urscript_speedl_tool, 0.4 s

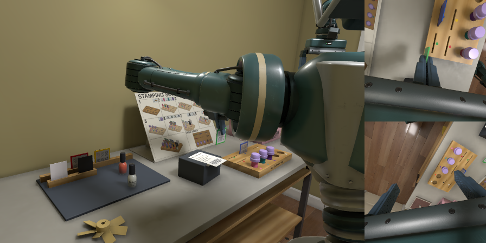R 465 35 855, 0 100 0, -100 0 9, 110. L 171 270 960, 26 93 27, 71 0 -71, 1. Base. Camera 414, 1 24 97, 100 -5 0

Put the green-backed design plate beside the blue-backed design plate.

speedl(in_tool([0.000, 0.000, 0.000, 0.00, 0.00, 0.00]), a=5) # right
rq_move(0) # right
speedl(in_tool([0.066, 0.059, 0.148, 0.00, 0.00, 0.00]), a=5) # left
rq_move(255) # left
set_base([0.000, 0.000, 0.000])
